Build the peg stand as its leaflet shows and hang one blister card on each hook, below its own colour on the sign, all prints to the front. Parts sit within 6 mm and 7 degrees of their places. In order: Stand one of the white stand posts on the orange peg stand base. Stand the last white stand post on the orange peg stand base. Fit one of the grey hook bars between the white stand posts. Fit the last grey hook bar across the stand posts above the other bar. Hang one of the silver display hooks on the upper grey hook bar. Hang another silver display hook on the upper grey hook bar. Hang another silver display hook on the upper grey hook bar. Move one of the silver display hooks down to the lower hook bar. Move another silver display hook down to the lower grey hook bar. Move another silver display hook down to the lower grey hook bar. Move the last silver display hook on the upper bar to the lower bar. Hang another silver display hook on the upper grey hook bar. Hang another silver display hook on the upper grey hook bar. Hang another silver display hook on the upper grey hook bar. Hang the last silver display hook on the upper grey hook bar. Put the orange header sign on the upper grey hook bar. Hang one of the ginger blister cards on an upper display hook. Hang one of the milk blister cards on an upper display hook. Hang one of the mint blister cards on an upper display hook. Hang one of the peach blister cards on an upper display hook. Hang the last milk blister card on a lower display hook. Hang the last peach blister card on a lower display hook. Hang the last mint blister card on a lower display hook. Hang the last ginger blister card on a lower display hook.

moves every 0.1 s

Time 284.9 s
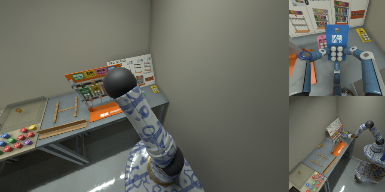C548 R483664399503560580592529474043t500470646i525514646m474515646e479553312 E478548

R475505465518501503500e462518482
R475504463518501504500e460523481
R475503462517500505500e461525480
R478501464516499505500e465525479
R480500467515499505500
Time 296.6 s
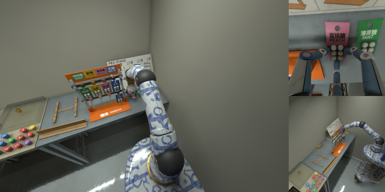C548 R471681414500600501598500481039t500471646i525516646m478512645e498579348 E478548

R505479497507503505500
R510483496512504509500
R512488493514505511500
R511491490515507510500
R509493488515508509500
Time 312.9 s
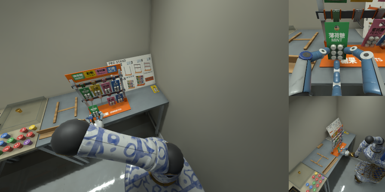C548 R409669356463524590585549522040t500471647i526514646m478512646e448575282 E478548

R494504515504500502500
R494504514505500502500
R494502516506500502500
R494502516507499503500
R495503513506499503500
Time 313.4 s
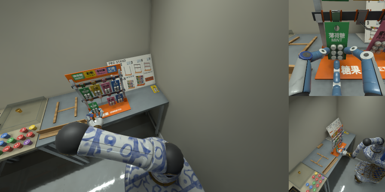C548 R406670364462513592583550527040t500471647i526514646m478512646e443584284 E478548

R497502508
hold
R501500500500500500500
R501500500
hold
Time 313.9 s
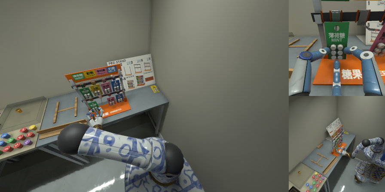C548 R405670366462510592582550528040t500471647i526514646m478512646e442586285 E478548

hold
Rt500506498i494495498m503498499
Rt500501500i499500500m501500500
Rt500499500i501500500m499500500
R500500500t500498500i501501500m498501500
Rt500498500i502501500
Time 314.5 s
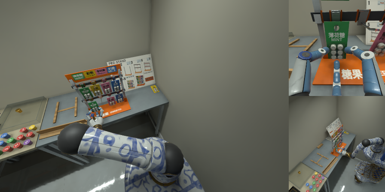C548 R405671366462510592582550528044t500468647i528516646m477513646e442586285 E478548

Rt500498500i502501500m497501500
Rt500496500i504502500m494504500
Ri503502500m494504500
Ri501501500
Rm497502500
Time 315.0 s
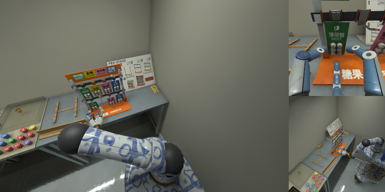C548 R405671366462510592582550528054t500464647i531518646m470517646e442586285 E478548

hold
hold
Rm498501501
hold
hold
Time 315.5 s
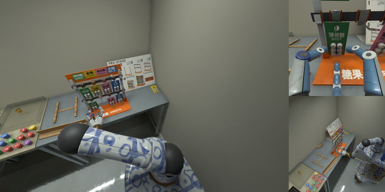C548 R405670366462510592582550528055t500464647i531517646m469518647e442586285 E478548

R508498482500500499500
R518496467499501498500t500498500i502502500m497502500
R526493469494504495500t500494500i505504501m495503500
R531492483489507491500i505503501
R535491494487507489500i504502500e524460500
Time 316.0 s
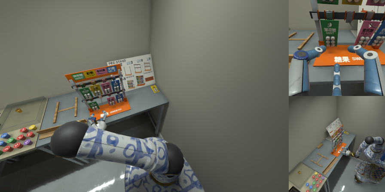C548 R417668355469523592588544518066t500459647i535520647m465520647e447576280 E478548

R537491501486506488500
R539492507484505488500
R542493512483504489500
R544494517482502490500
R545494521482501490500
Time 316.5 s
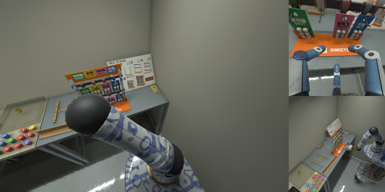C548 R439665360482554582596528502068t500458647i536521647m464521647e465555287 E478548

R547495525482500490500
R548496528482499491500
R548497531483497492500
R548498533483497492500
R546498535483496493500
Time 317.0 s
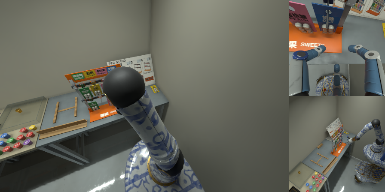C548 R465665375491579560599513499068t500458647i537521647m464521647e485544298 E478548

R545499536484495493500
R546500537485495493500
R544501538486495494500
R543502539486494494500
R542503540486494495500e512516539
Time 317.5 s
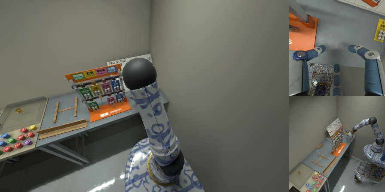C548 R489666395496594535600502507068t500458647i537521647m464521647e493547314 E478548

R541504541487493495500
R540504542488493495500
R538505542489493495500
R537507543490493496500
R536508545491492496500
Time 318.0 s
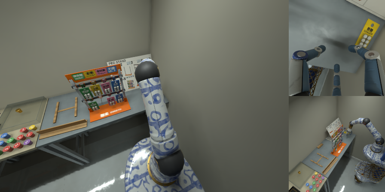C548 R510670416501599513598497521068t500458647i537521647m464521647e500562336 E478548

R535509545492492496500
R531509543493492497500
R527509540495493498500
R520508533497495498500
R513507524499496499500
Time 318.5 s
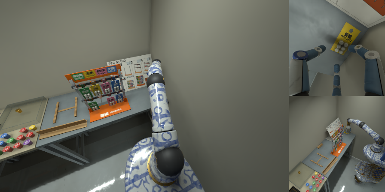C548 R525675436505600500594495533068t500458647i537521647m464521647e511590355 E478548

R505503513
hold
R499499501
hold
R500500500
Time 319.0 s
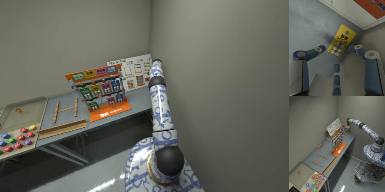C548 R526675438504600501594495534068t500458647i537521647m464521647e514596357 E478548

hold
hold
hold
R501510500500500499500
R503521501
R503523501
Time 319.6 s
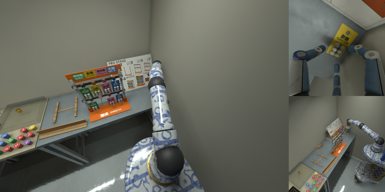C548 R526680438505600501594495534068t500458647i537521647m464521647e514598358 E478548

R503517501
R502509500
hold
R500500500
Rt500503500i498499500m503498500
Rt500509500i493496500m508496500
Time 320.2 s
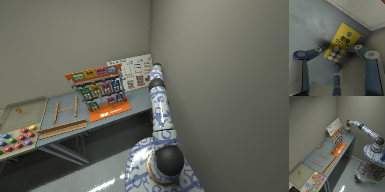C548 R527685438505600501594495534067t500459647i536521647m464521647e515601359 E478548

Rt500512500i490494500m511494500
Rt500508500i490494500m506496500
Rt500506500i500501500m500500499
Rt500503499i494498498m507497498
Rt500507497i489495496m514494495
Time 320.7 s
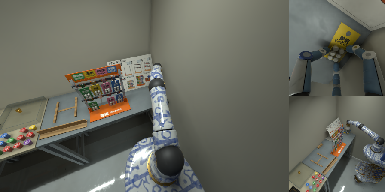C548 R527684438505600501594494534053t500470647i532518647m468517647e515601359 E478548

Rt500509496i483491494m518491494
hold
Ri484493495
Rm516493495
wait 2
R497489498
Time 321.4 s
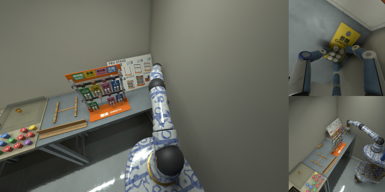C548 R527685438505600501594495534050t500470646i531516646m470516646e515601359 E478548

R492479495502501501500
R483474486506503504500
R475475476510505507500
R471477467513507508500
R469480462515509507500
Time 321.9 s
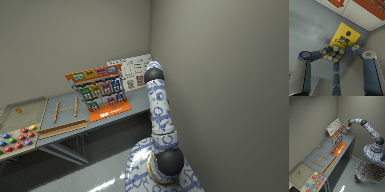C548 R517673430498599516596498527050t500470646i531516646m470516646e507574347 E478548

R468483459515510506500
R469484458515510505500
R469486457515510503500
R469488456516510502500
R468490456516510501500
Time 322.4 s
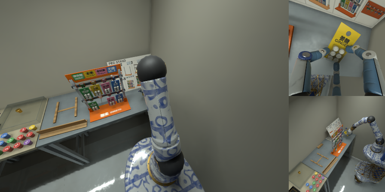C548 R501664411495590543599500510050t500471646i531516646m470516646e502549322 E478548

R468491456516509500500
R466492456517508499500
R465494455517508499500i484494495m517494495
R463496456518506498500
R462498457518504497500
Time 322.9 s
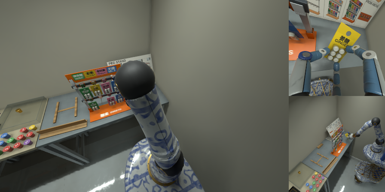C548 R481658386505569572600499494050t500471646i531516646m470516647e489543302 E478548

R460501459518501497500
R458503461517499497500
R456506465517495497500
R454509469516490498500
R455512476514487500500
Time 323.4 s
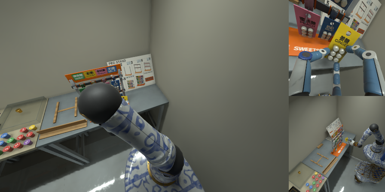C548 R458658366501543590600496500050t500471646i531516646m470516647e469552291 E478548

R458513482512485502500e464531488
R464513488509483503500e470529492
R470512493507483503500
R477510498505486502500i483495495
R484508499503490502500
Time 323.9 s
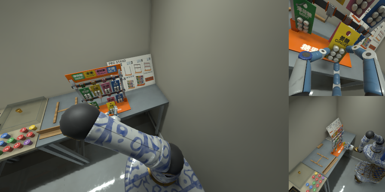C548 R440664361474528593596498527050t500471646i531516646m470516647e455566288 E478548

R492505500501494501500
R497502500
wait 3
Rm518495495
hold
hold
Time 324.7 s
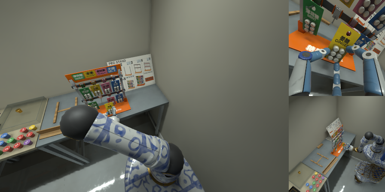C548 R437665360469527591595499532050t500471646i531517646m470517647e453568289 E478548

R489501500
R478502499
R474502499501500500500
R476502501
R482502506
